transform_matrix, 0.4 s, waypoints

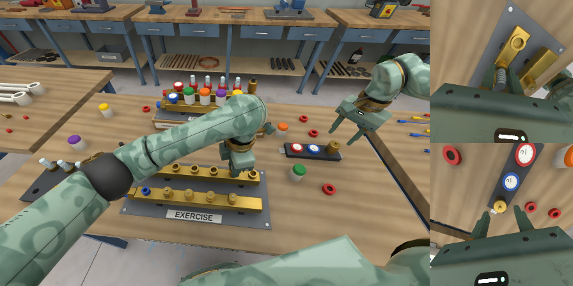R 393 -515 983, 0 1 -100, 94 35 0, 52. L 369 -133 964, 2 1 -100, -100 3 -2, 26. Base. Head -14 50. Camera 137 -18 1381, 62 -15 -77, -24 -97 0
right matrix: -0.350 0.937 0.001 0.393 0.937 0.350 0.008 -0.515 0.007 0.003 -1.000 0.983; gripper: 0.052
left matrix: -0.025 -1.000 0.017 0.369 -1.000 0.025 0.009 -0.133 -0.010 -0.017 -1.000 0.964; gripper: 0.026
base: 0.000 0.000 0.000
head: -0.241 0.871

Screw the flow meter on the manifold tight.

right matrix: -0.351 0.936 0.000 0.393 0.936 0.351 0.008 -0.516 0.008 0.003 -1.000 0.983
left matrix: -0.008 -1.000 0.016 0.368 -1.000 0.008 0.010 -0.134 -0.010 -0.016 -1.000 0.963; gripper: 0.039
